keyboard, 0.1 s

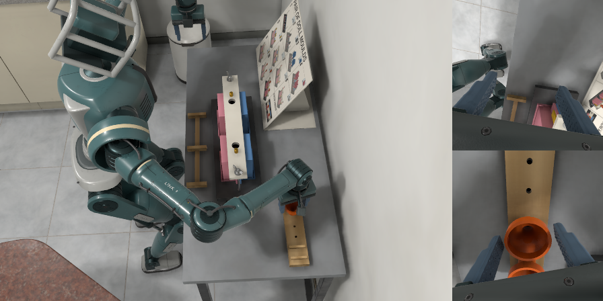R 146 1317 646, 0 100 0, -96 0 -29, 68. L -183 1136 1238, 0 100 0, 100 0 1, 80. Base. Camera 1378, -4 84 55, 100 5 0

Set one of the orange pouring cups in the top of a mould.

R> x40
